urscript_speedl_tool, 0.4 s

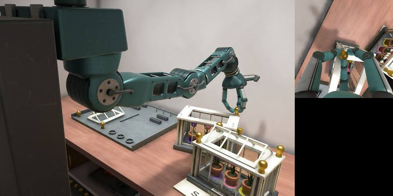R 392 387 962, 17 96 -23, -64 -7 -76, 19, tips 0 -18 152, 16 9 152, -15 9 153. Base. Camera 573, 1 34 94, 100 -2 0

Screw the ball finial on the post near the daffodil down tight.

speedl(in_tool([0.000, 0.000, -0.001, 0.25, 0.07, -0.84]), a=5)
rq_move(211)
set_thumb([0.000, -0.020, 0.006])
set_index([0.022, 0.013, 0.007])
set_middle([-0.021, 0.013, 0.007])
set_base([0.000, 0.000, 0.000])
